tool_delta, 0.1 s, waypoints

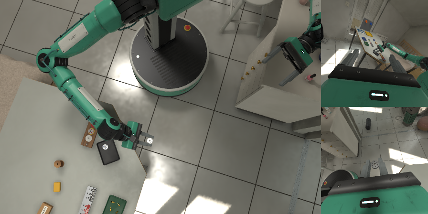R -52 1231 65, 74 64 -19, -24 -1 -97, 24. L 395 944 289, -75 16 -64, -65 -34 68, 95. Camera 2179, 0 99 17, 100 0 0

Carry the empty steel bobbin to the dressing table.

R550440578509500493496 L426460445496483512486
